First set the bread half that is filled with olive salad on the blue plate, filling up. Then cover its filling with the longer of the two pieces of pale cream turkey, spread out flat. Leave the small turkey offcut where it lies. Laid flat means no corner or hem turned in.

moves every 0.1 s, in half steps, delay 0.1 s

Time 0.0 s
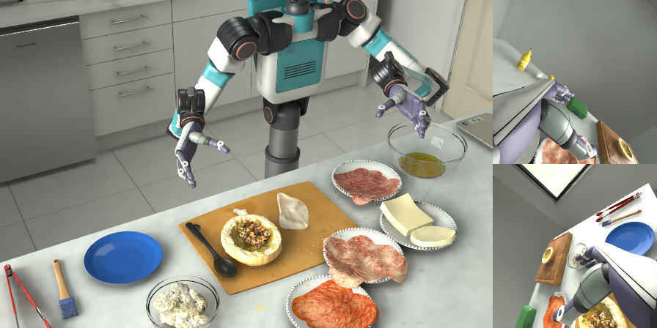C534 R481727579568518429428538442093t515490622i521603619m504605623r487605619l472601598e459766687 L604707602452518414413495548093t515510622i521397619m504395623r487394619l472398598e653738707

hold
R498504501497496505500t500504500i500497501m500496500r500496500l500498501 L493504498499504496500t500496500i500503501m500504500r500504500l500502501
R494510502494492510500t500507500i500494502m500493500r500493500l500495503 L482514496495508489500t500493500i500506502m500507500r500507500l500505503
R492516500491486515500t500510500i500491503m500490500r500490500l500493504 L471522493492512479500t500490500i500509503m500510500r500510500l500507504
R490522501489480520500t500511500i500490503m500489500r500490500l500494503 L460528490491516473500t500489500i500510503m500511500r500511500l500506503
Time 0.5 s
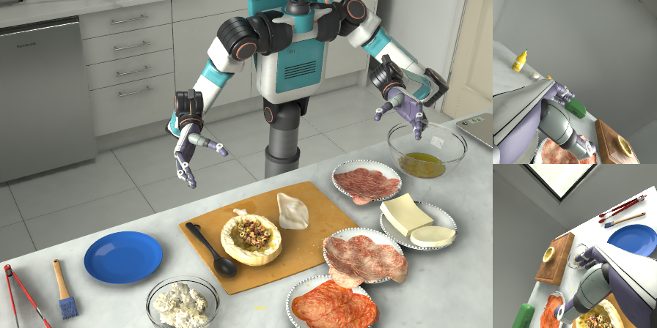C534 R481729579571521432430530436086t515497622i521598621m504599623r488598620l472597601e457765691 L600710601448520417415504553086t515503622i521402621m504402623r488401620l472403601e652739708

R487526499488478524500t500511500i500489502m500489500r500489500l501493503 L455532487490518471500t500489500i500511502m500511500r500511500l501507503
R487526499486478524500t500511500i500489501m500489500r500489500l501492503 L455534487490520471500t500489500i500511501m500511500r500511500l501508503e498504501
R488524501486478524500t500510500i500489501m500489500r500489500l501491503 L456534489490520470500t500490500i500511501m500511500r500511500l501509503e499500498
R488524501486480524500t500507500i500494500m500489500r500489500l500490503 L458534488490520470500t500492500i500506500m500511500r500511500l500510503e497502497
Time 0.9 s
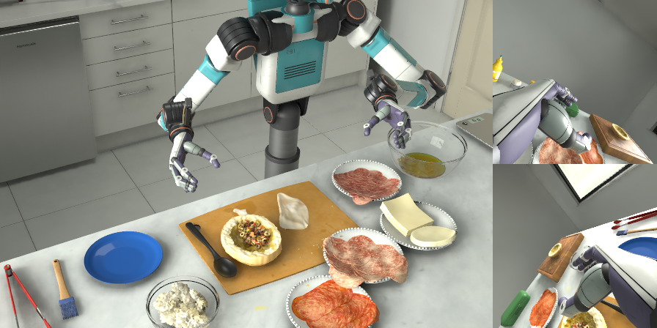C534 R478736579577528443438511422060t515510622i521584623m504585623r488585620l472588605e449759699 L590718598442526423428527564060t515490622i521416623m504415623r488415620l473412605e651741708

R487526499486480524500t500506500i500494500m500495500r500496500l500492502 L455534487490520471500t500494500i500506500m500505500r500504500l500509502e494504493
R489526499486478524500t500505500m500496500r500496500l500498501 L455534487490520471500t500495500m500504500r500504500l500502501e493502489
R490526501486478526500t500498500i500499500l500497501e440440509 L455532487488520470500t500501500l500502501e494500485
R490526501488478526500t500506499i500494500m500495499e441436505 L455532487488520470500t501490498i500509500m500507499
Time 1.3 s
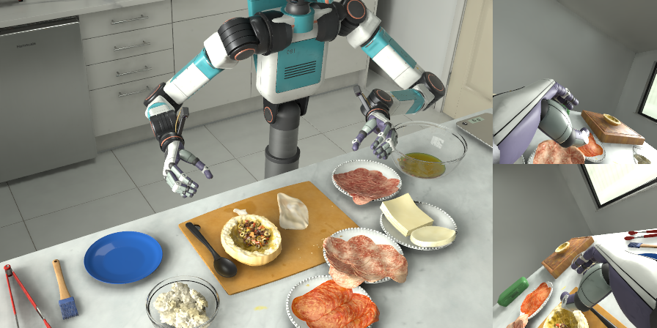C534 R476742579579538452452491413048t515516622i521579623m504578623r488579620l472581606e438748702 L580726595438534430446547570047t515484622i521421623m504422623r488422620l472419606e650741705

R490526501488478524500t500498500i500498500m500499500l500499500e451440496 L453534487490520470500t500502500i500502500m500501500l500501500
R490524501486478524500t500502500l500499500e463454493 L455532487490518470500t500499500l500501500
R488526501486478526500t500504499i500497500m500499500e481478491 L456532489490518471500
R490526501486478526500t501517496i500491499m500496499e501504487 L456532489490520471500t500499500
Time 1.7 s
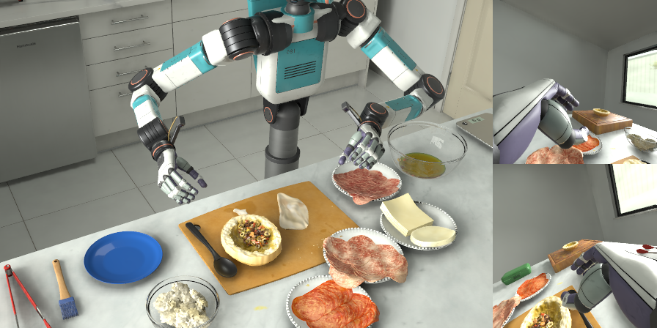C534 R473748580578549461470475408044t515517622i521576623m504577623r488578620l472579607e430738701 L569734593437543436470563572044t515483622i521424623m504423623r488422620l472421607e648741700

R492524500486478524500t500501500i499500500m500500499 L455532487490520470500
R492524500486478524500i500504500m500502500 L453534487490520470500l500501500
R492524500486476524500 L453532487490520471500
R490524503486476524500 L453532487490520471500l500500501
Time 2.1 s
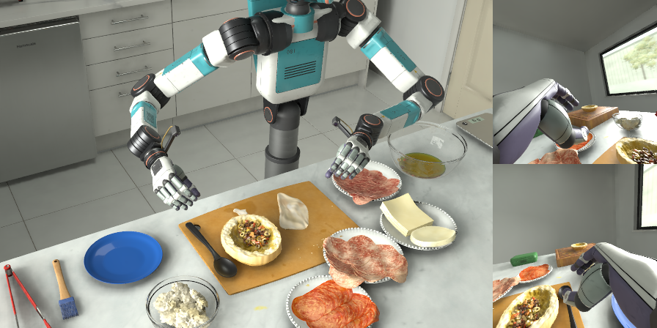C534 R471754580574560469492461408042t515519622i521576623m504577622r488578620l472579607e433744697 L559742590438553442496572569043t516482622i521423623m504423623r488422620l472421607e645739693

R490526503486478526500 L453532487490520470500
R492526500486478526500 L456532489490518470500
R492524500486478526500 L456532489490518471500
R490524501488478524500 L453532487490520471500
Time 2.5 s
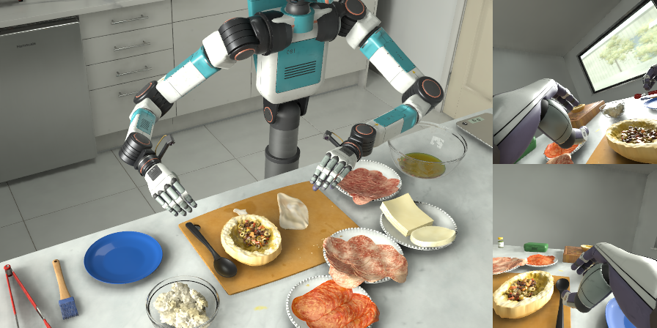C534 R469760580566571474517453413044t515518622i521577623m504577623r488578620l472579607e435747693 L549750587443562446523575562043t516482622i521423623m504423623r488422620l472421607e641735684

R490526503488478524500 L453532487490520470500
R492526502486478526500 L453534487490520470500
R492526502486478526500e493494481 L453532487490518470500
R492526502486478524500e493492481 L454532489490518470500
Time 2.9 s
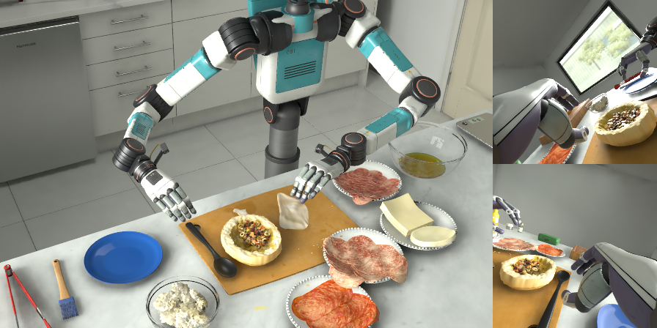C534 R467767581555580477540450423044t515518622i521577623m504577623r488578620l472579607e435747689 L538758584450570448549572550043t516482622i521423623m504423623r488422620l472421607e635729674

R492526502488478524500 L454532489490520470500
R492524502488478524500 L454532489490520471500
R492526502486478524500 L458528490491516475500
R492526502486480524500 L467522492492512479500
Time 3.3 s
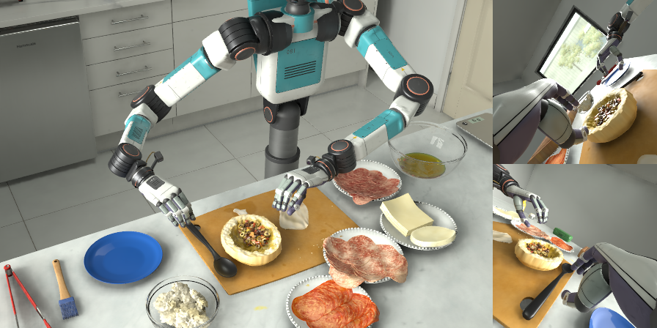C534 R465773581544587477561452437044t515518622i521577623m504577623r488578620l472579607e434746685 L529765582459576449569562536043t516482622i521423623m504423623r488422620l472421607e626723664

R494522502489482521500 L481512497496508486500
R496516501492486517500 L494504500
R498508501495492512500
hold
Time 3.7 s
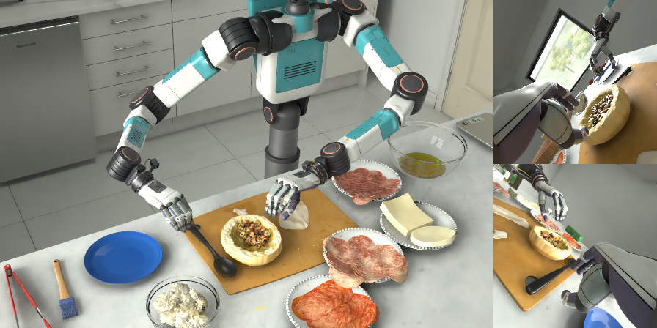C534 R463777581535591475574457447044t515518622i521577623m504577623r488578620l472579607e433745683 L526767581461577449574558533043t516482622i521423623m504423623r488422620l472421607e623720662

R499500502
hold
hold
hold
R509516504
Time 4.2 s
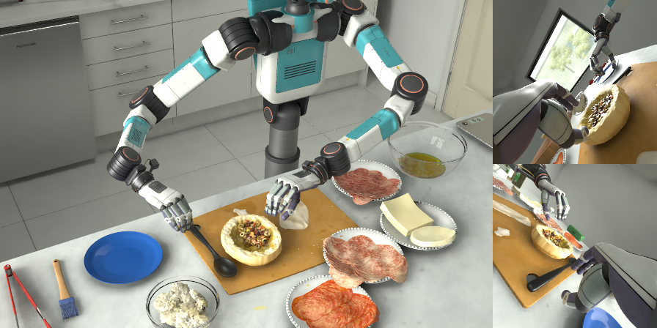C534 R463777581534591475574458447044t515518622i521577623m504577623r488578620l472579607e433745683 L526767581461577449574559533043t516482622i521423623m504423623r488422620l472421607e623720662

R519532508
R525534510500498500500
R528528513500496500500
R531516515500492500500
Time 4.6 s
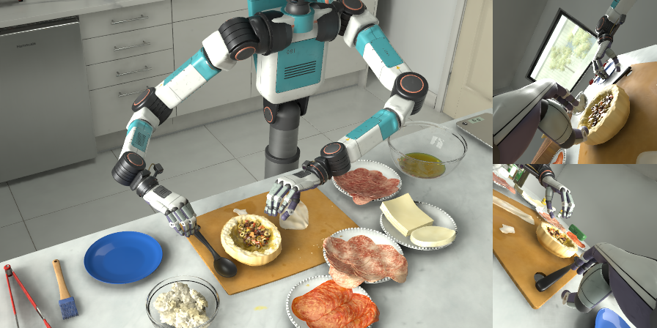C534 R467784583535591476574458448044t515518622i521577623m504577623r488578620l472579607e436748684 L526767581461577449574559533043t516482622i521423623m504423623r488422620l472421607e623720662

R533504516500490500500
R538502519500490500500e499500504
R540504520501490498500t508504500e500500506
R545504521501488496500t513506500
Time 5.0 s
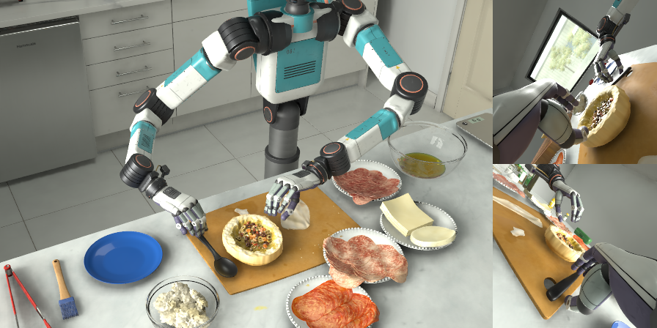C534 R473784586535591477578459454049t503513622i521577623m504577623r488578620l472579607e435748685 L526767582461577449574558533043t516482622i521423623m504423623r488422620l472421607e623720662

R544502519499488498500t518509500
R530482511495488503500t520510499
R515458502488486509500t521512499
R504442493481486515500t512509498
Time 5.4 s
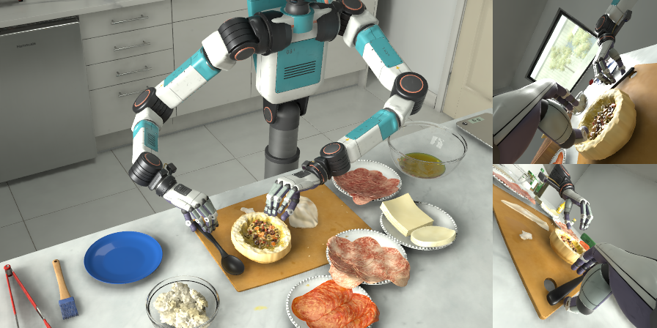C534 R480781588534591478584460463044t517518622i521577623m504577623r488578620l472579607e434746685 L526767581461577450574559533043t516482622i521423623m504423623r488422620l472421607e623720662

R501440487480484520500t497499500
R508452483478482520500t493496501
R519466478476484521500t493496501
R528476474477484523500
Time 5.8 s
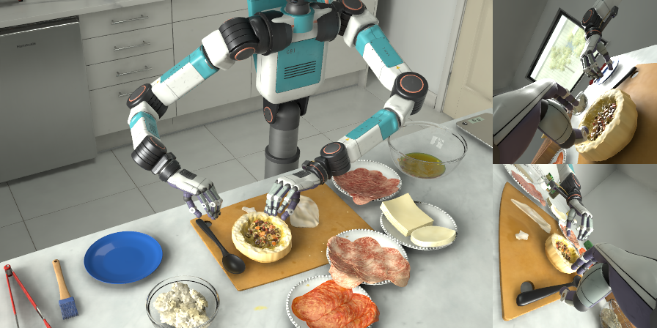C534 R481770585523591467593469480043t518519622i521577623m504577623r488578620l472579607e431742680 L526767581461577449574559533043t516482622i521423623m504423623r488422620l472421607e623720662

R532484473479482522500t498499500
R532488471478482520500e492480461
R534488471476484521500
R534490472479484522500
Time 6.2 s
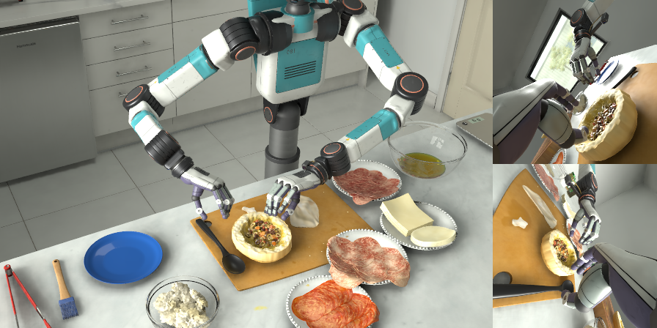C534 R487767578513588454599483497044t515518622i521577623m504577623r488578620l472579607e429737671 L526767581461577449574559533043t516482622i521423623m504423623r488422620l472421607e623720662

R533490475478484520500
R525490479482488517500
R517492485487490512500
R509496494
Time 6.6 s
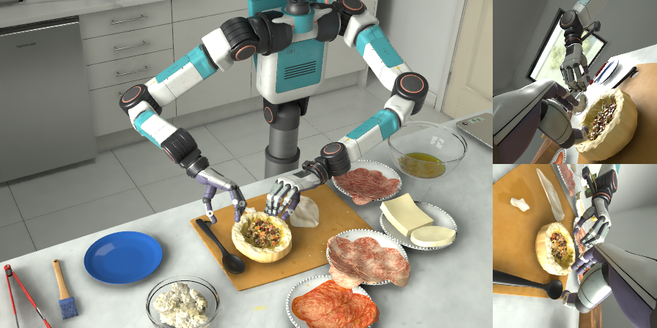C534 R493765572506582443600499508044t515518622i521577623m504577623r488578620l472579607e429734664 L526767581461577449574559533043t516482622i521423623m504423623r488422620l472421607e623720662

hold
R500500500
hold
R502502501 L502502501
R513516503500498500500 L510514506501500504500
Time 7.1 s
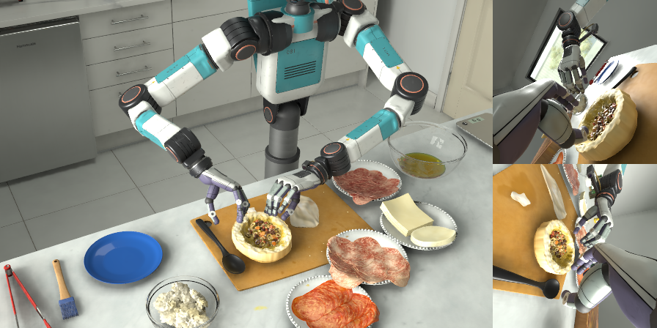C534 R494764571506581441599500510044t515518622i521577623m504577623r488578620l472579607e429734664 L526767581461577449574559533043t516482622i521423623m504423623r488422620l472421607e624721662

R523530502500496500500 L520526511502500508500
R531540500500494500500 L526538514504500509500
R535544499500494500500 L526542512504500509500
R526540497500496500500 L516540506503500505500
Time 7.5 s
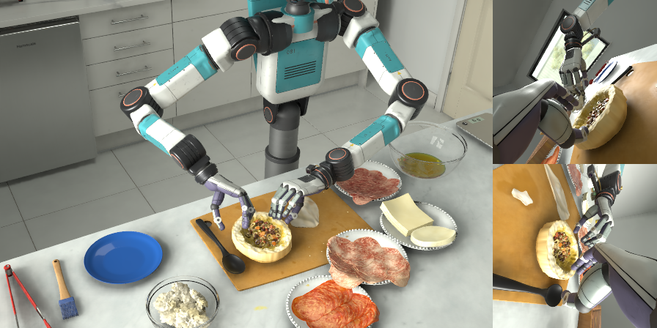C534 R500772571508581442599500514044t515518622i521577623m504577623r488578620l472579607e431736661 L531774584457576451571562534043t516482622i521423623m504423623r488422620l472421607e625732669

R515532494 L506534498503500503500
R506528492500498500500 L497526495501500502500
R504526491t500502500i500498500m500499500r500497500l500491501 L494524493t499499500i500501500m500502500r500502500l500502500
R502514493t500505500i500495500m500495500r500494500l500487501 L495514495t499495500i500505500m500506500r500506500l500505501
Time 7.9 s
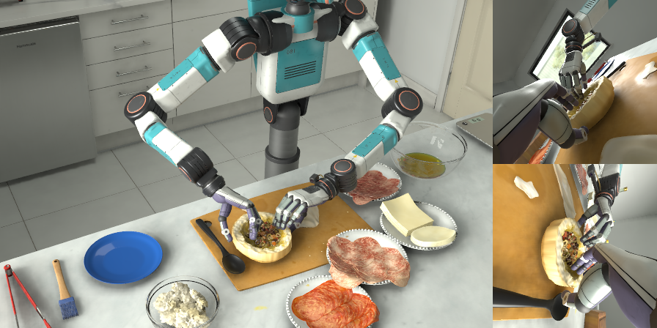C534 R503779570509581442599500515044t515518622i521577623m504577623r488578620l472579607e434739659 L532781583455576453569563535043t516482622i521423623m504423623r488422620l472421607e621739672

Rt500508500i500492500m500492500r500491500l500485501 L499506498t500492500i500508500m500509500r500509500l500508501
Rt500510500i500490500m500490500r500490500l501489500 Lt500489500i500511500m500510500r500511500l500510501
Rt500510500i500489499m500489500r500489500l501496500 Lt500489500i500511500m500511500r500511500l500511500
Rt500510500i500488499m500489500r500494500l500497500 L498502501t500489500i500511499r500506500
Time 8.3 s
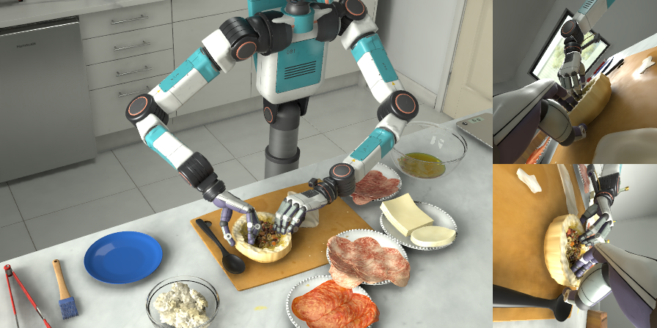C534 R503780569509581442599500515027t515527622i521569623m504568623r488568620l472562608e434739659 L531782583455576452569563535026t515474622i521432623m504433623r488432620l472431608e621740672

Rt500509500i500494500m500496500r500494500 Lt500490500i500507499m500506500r500507499l500505500
Rt500505500i500496500m500495500r500495500 L501504502t500494499i500503499m500506499r500506499l500504500
Rt500506499i500494499 Lt500497498i500503499m500503499r500506499l500504500e498510507
Rt500504498i500497499m500498499r500496499l500498500 Lt500492497i500507499m500504499r500507500l501506499
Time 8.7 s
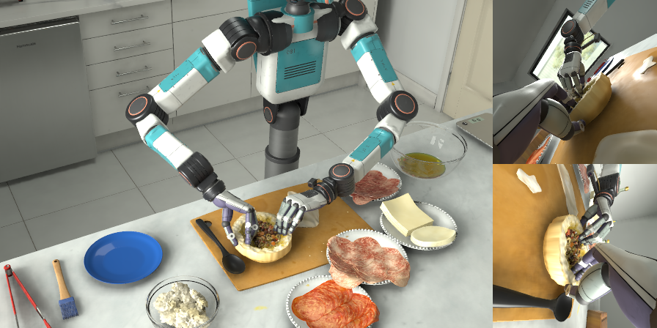C534 R503780569509581442599500515016t515532623i521564623m504561623r488560620l472561608e434739659 L531782583455576452569563535017t515469623i521434623m504439624r487438620l472438608e620741672

Rt501510497i500494499m500497499r500496499l500497500 Lt501489496i500510498m500504498
Rt501510497i499494499
R500498500r500498500 L503502503
R501484502 L503488503
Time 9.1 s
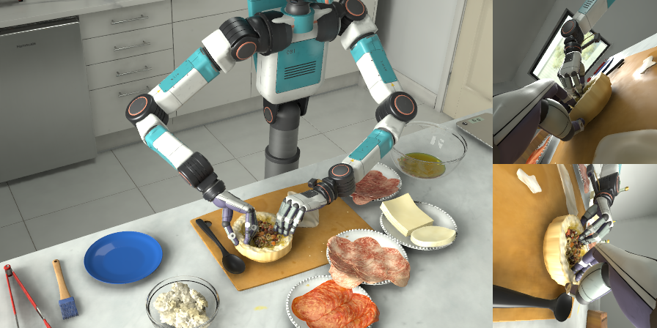C534 R503780569509581442599500515011t515536622i521563623m504561623r488555619l472558608e434739659 L531782582455576452569563535013t516466622i522435623m504440623r487442621l473443607e620741673

R501468502i500494499m500497499l501499500 L503474503t500493498
R500460500 L502466501
R500464500 L503468503
R500480500t500507498m500497499r500499500l500499500 L503482503
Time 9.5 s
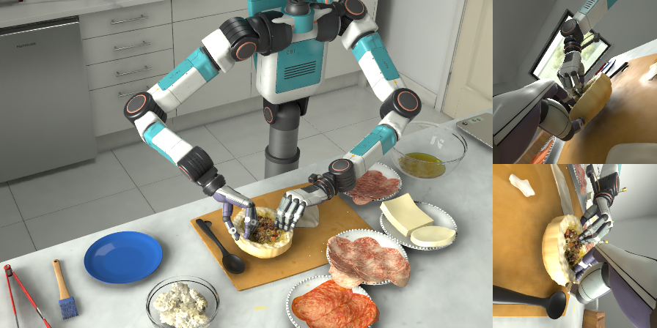C534 R503774569509581442599500515009t515536622i521561623m504560623r488555619l473557607e433736658 L531776582455576452569563535012t516465622i522435623m504440623r487442621l473443607e624735670

L503496503
R498498501i500495499
Rm501497499
R501498502
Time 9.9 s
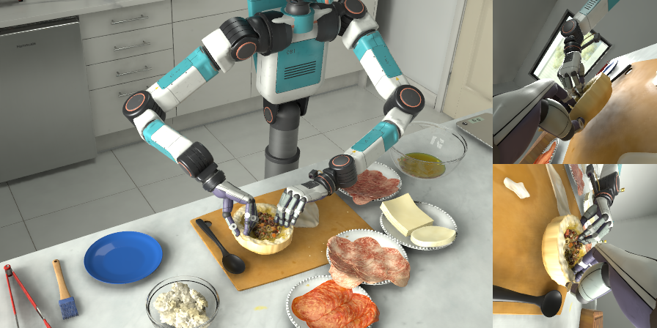C534 R503773569509581442599500515008t515537622i521561623m504560623r488554619l472556607e432736658 L531775583455576452569563535012t516465621i522435623m504440623r487442621l473443607e624734669

hold
Rt501507498i500495499m500497499l500499500
hold
Rr500499500
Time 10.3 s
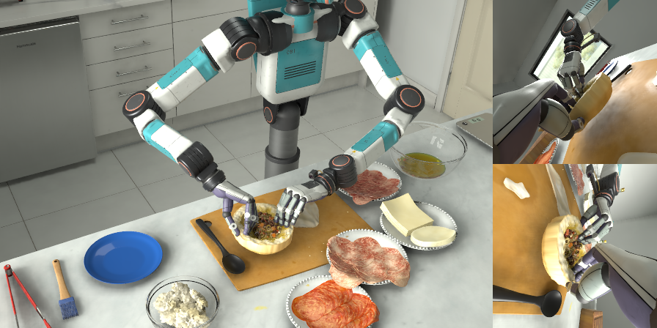C534 R503773569509581442599500515008t515538622i521561622m504559623r488554619l472556607e432736658 L531775583455576452569563535012t516465621i522435623m504440623r487443621l473443607e624734669

hold
Rt500506498m500497499
Rt500505498
hold
Rt500504498
Rt500504499
hold
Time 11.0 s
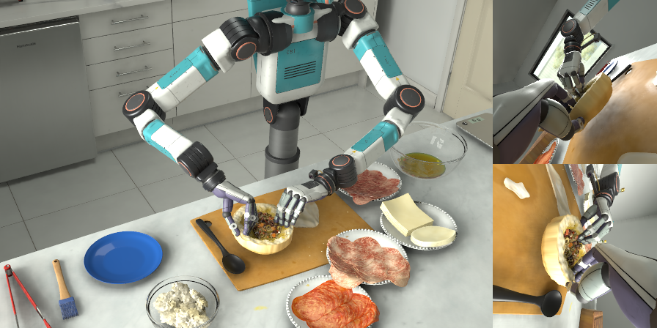C534 R503773569509581442599500515007t515537622i521560622m504559623r488553619l472555607e432736658 L531775583455576452569563535012t516464621i522435623m504440623r487443621l473443607e624734669

Rt500505498
hold
Rt500505498
Rt500504499i499497499
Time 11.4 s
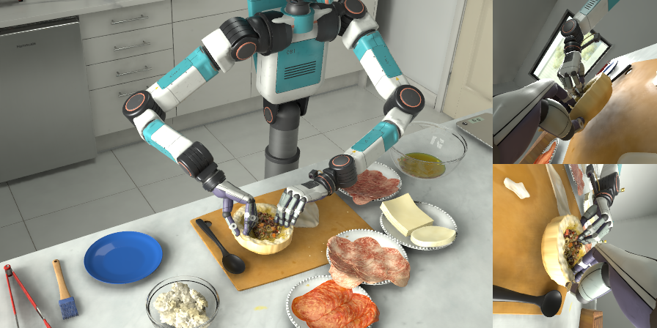C534 R503773569509581442599500515007t515537622i521560622m504558623r488553619l472555607e432736658 L531775583455576452569563535012t516464621i522435623m504440623r487443621l473443607e624734669

Rt500505498i499496499
Rt500506498
Rt500507498i500495499m500497499
Ri500494499
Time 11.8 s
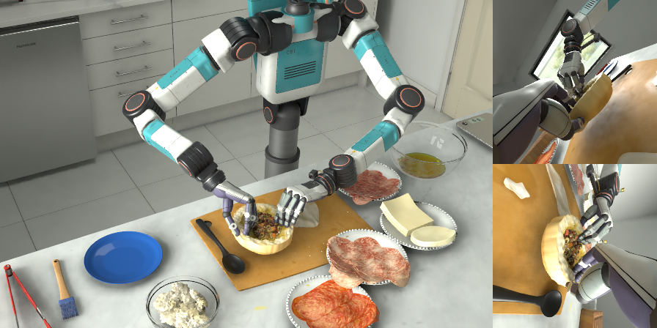C534 R503773569509581442599500515007t515537621i521561622m504558623r488553619l472555607e432736658 L531775583455576452569563535011t516464621i522435623m504440623r487443621l473443607e624734669

hold
Ri500495499
Rt500505498i500496499
Rt500504498i500497499
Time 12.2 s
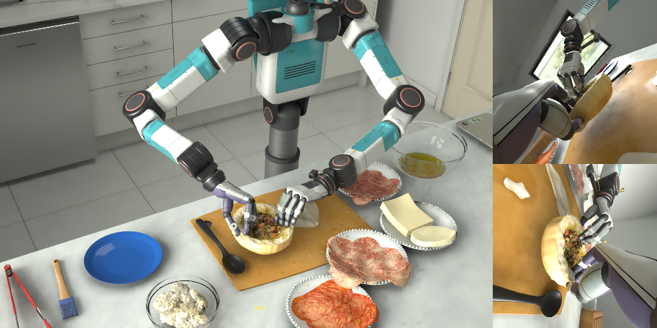C534 R503773569509581442599500515006t515538622i521560622m504558623r488553619l472555607e432736658 L531775583455576452569563535011t516464621i522435623m504440623r487443621l473443607e624734669

Rt500503499m500498499
Rt500503499i500498499
hold
Rt500504499
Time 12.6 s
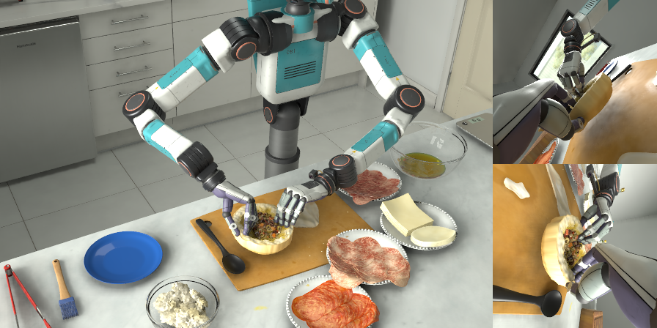C534 R503773569509581442599500515007t515537622i521560622m504558623r488553619l472555607e432736658 L531775583455576452569563535011t516464621i522435623m504440623r487443620l473443607e624734669

Rt500505499i500497499
Ri500496499
hold
Rt501507498i499495499m500498500
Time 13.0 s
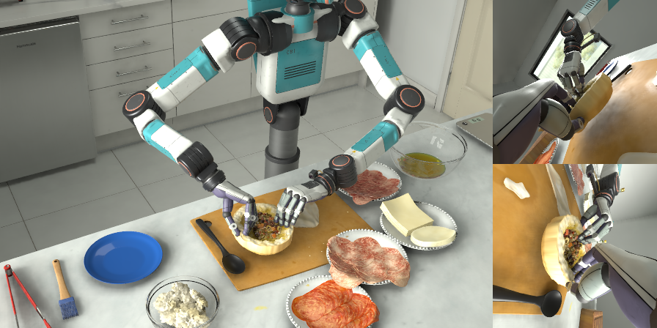C534 R503773569509581442599500515007t515538622i521561622m504558623r488553619l472555607e432736658 L531775583455576452569563535011t516464621i522435623m504440623r487443620l473443607e624734669

Ri499494499
Rm500498499
Rr500499500l500499500
Rt500504498i500496499m500498499
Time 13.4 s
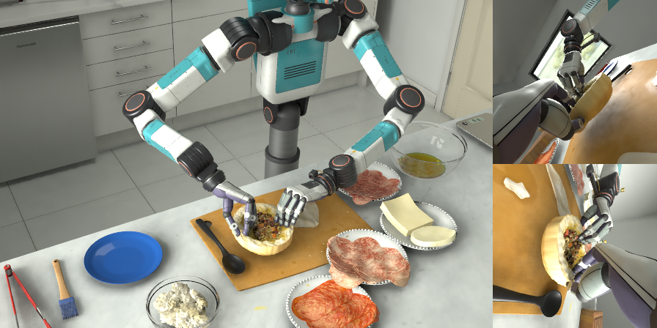C534 R503773569509581442599500515005t515538622i521560622m504557623r488553619l472555607e432736658 L531775583455576452569563535011t516464621i522435623m504440623r487443620l473443607e624734669

Rt500503499i500497499
Rt500502499m500499500
hold
Rt500502499i500498499
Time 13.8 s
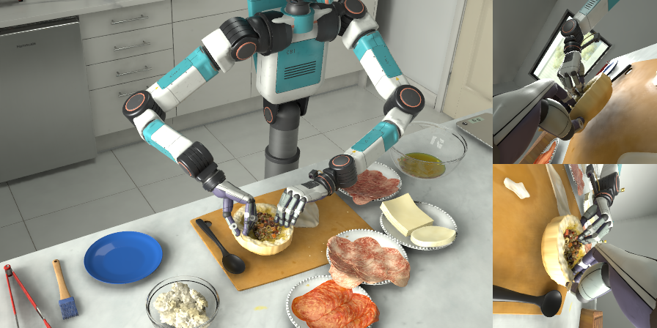C534 R503773569509581442599500515006t515537622i521560622m504556622r488552619l472554607e432736658 L531775583455576452569563535011t516464621i522435623m504440623r487443620l473443607e624734669

R490498503 L491500504
R471498508 L473500509
R449498511 L452500513
R431496514 L432498518
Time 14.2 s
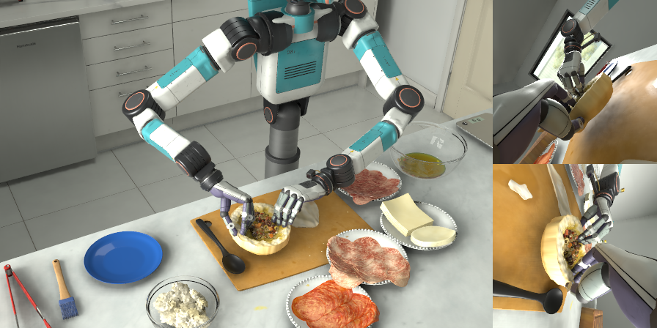C534 R499772570509581442599500515006t515537622i521560622m504556622r488552619l472554607e431736662 L527775583455576452569563535011t516464621i522435623m504440623r487443620l473443607e621733667

R422496516t500502500 L422498518
R418496517 L418498519
R416496518 L416498520
R415496516 L414498520
